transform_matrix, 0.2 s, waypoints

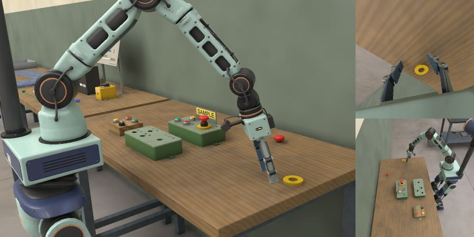R 511 -342 48, 22 -12 -97, 50 87 0, 80. Base. Camera -275 -1117 522, 51 82 -27, 84 -54 -7
matrix: -0.838 0.499 0.220 0.511 0.483 0.867 -0.124 -0.342 -0.252 0.002 -0.968 0.048; gripper: 0.080
base: 0.000 0.000 0.000

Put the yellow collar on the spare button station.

matrix: -0.838 0.500 0.220 0.518 0.485 0.866 -0.124 -0.345 -0.252 0.003 -0.968 0.048
